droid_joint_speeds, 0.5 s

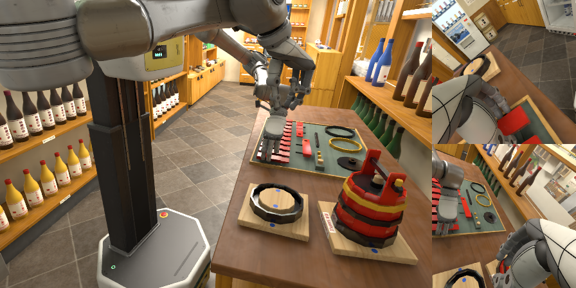R joints 55 66 -48 133 71 -66 28, 554 -154 1111, 0 0 -100, 64 77 0, 21, tips 16 32 134, 25 69 135, 7 69 135, -11 43 71. L joints 36 52 -65 119 63 -48 -15, 481 113 834, 0 0 -100, -13 99 0, 36, tips 14 -24 134, 26 -77 135, 6 -77 135, -11 -43 71. Torso joints 801. Base. Camera 642 -735 1267, -36 83 -43, 91 42 4

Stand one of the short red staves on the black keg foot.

[0.00, 0.00, 0.00, 0.00, 0.00, 0.00, 0.00, 0.80, 0.000, 0.000, 0.000, 0.000, 0.000, 0.000, 0.000, 0.000, 0.000, 0.000, 0.000, 0.000, 0.00, 0.00, 0.00, 0.00, 0.00, 0.00, 0.00, 0.73, 0.001, -0.008, 0.000, -0.001, 0.007, 0.000, 0.000, 0.008, 0.000, 0.000, 0.000, 0.000, 0.000, 0.000, 0.000, 0.000]
